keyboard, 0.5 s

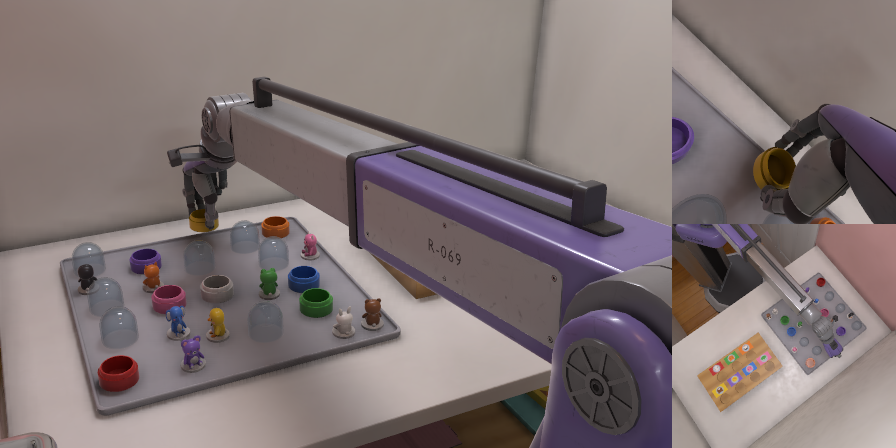R -226 541 1158, 0 100 0, -51 0 86, 43, tips 15 18 122, 24 75 123, 6 76 123, -8 30 72, -17 31 63. Base. Camera 605, 0 43 90, 100 0 0

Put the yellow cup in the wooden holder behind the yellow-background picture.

> d109 r21 w23 e8 x15 ring 0 -1 -5 little 0 0 -5
